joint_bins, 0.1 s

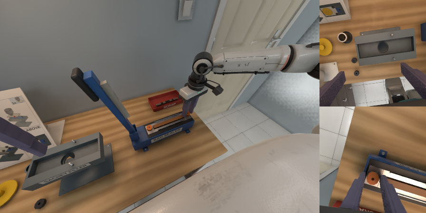R joints 109 64 -117 115 -87 78 -141, 407 -306 94, 1 0 -100, -17 99 0, 35. L joints 117 61 -88 122 115 -104 65, 340 250 272, 0 0 -100, 0 -100 0, 128. Torso joints 329. Base. Head -24 47. Camera 143 -32 518, 62 -28 -73, -41 -91 0

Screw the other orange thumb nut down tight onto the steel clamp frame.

128 128 128 128 128 128 128 0 128 128 128 128 128 128 128 255 128 128 128 128 128 128
